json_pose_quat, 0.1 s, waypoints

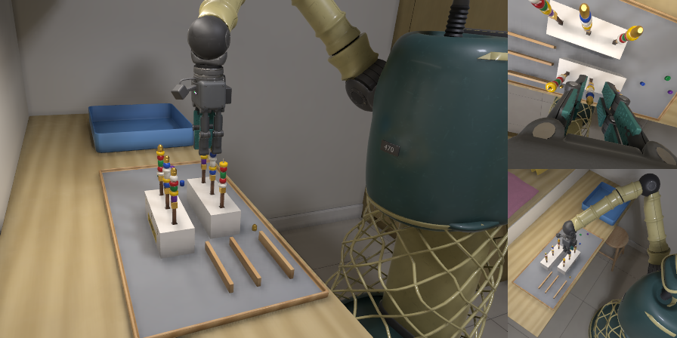R 660 -127 195, 0 0 -100, -11 -99 0, 29. Camera 1023 678 499, -48 -79 -38, -87 50 6
{"arm": {"position": [0.660, -0.127, 0.195], "rotation": [0.000, -0.999, 0.054, 0.002], "gripper": 0.029}}

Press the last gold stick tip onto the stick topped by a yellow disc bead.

{"arm": {"position": [0.656, -0.123, 0.210], "rotation": [0.002, -0.999, 0.054, 0.000], "gripper": 0.032}}
